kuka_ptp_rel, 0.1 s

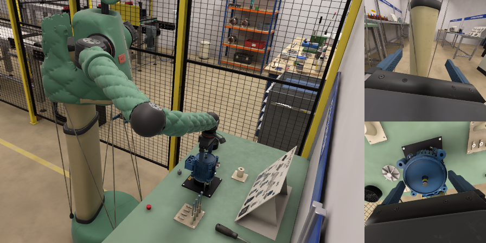R joints 80 49 -108 113 -107 69 -93, 654 -212 185, 0 0 -100, -33 -94 0, 110. L joints -53 50 -14 98 122 -89 29, -27 354 -4, -38 -92 4, -92 37 -11, 110. Torso joints 910. Base. Camera 656 -1449 1036, -10 88 -47, 99 15 7

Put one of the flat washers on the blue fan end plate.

R: PTP_REL {A1 1.23, A2 0.23, A3 -0.25, A4 0.60, A5 0.89, A6 0.38, A7 0.02}
L: PTP_REL {A1 0.14, A2 -0.09, A3 -0.09, A4 -0.18, A5 -0.06, A6 -0.06, A7 -0.05}
SET_torso({t1 1.3})
